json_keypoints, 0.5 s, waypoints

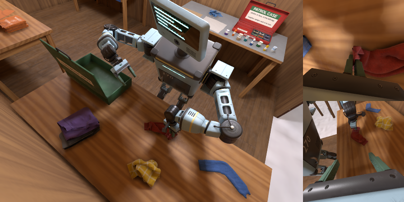R 346 -212 249, 0 77 -64, 100 -2 -3, 90. L 397 201 42, 9 33 -94, -26 -90 -34, 6. Base. Camera 846 219 941, -53 -26 -81, -57 81 11
{"right": {"points": [346.8, -304.3, 325.4, 291.3, -211.2, 250.1, 401.3, -213.0, 247.1]}, "left": {"points": [386.4, 162.0, 155.0, 394.0, 189.3, 37.7, 400.8, 213.2, 46.6]}, "base": [0.0, 0.0, 0.000]}

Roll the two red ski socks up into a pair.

{"right": {"points": [346.9, -304.4, 325.2, 291.3, -211.2, 249.9, 401.3, -213.1, 247.0]}, "left": {"points": [375.1, 122.6, 133.8, 391.6, 181.7, 29.8, 397.6, 202.6, 46.2]}}
